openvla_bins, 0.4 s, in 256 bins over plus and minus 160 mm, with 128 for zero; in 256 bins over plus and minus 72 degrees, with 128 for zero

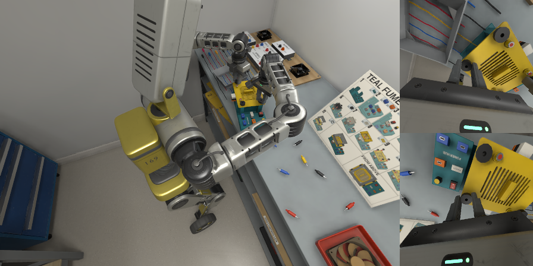R 293 -160 893, 10 55 83, -58 -65 49, 24. L 196 -278 983, 10 55 83, 59 64 -50, 23. Base. Camera 1640, -10 -55 -83

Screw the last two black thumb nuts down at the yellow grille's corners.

128 128 128 123 99 85 91 128 128 128 123 100 85 88 128 128 128
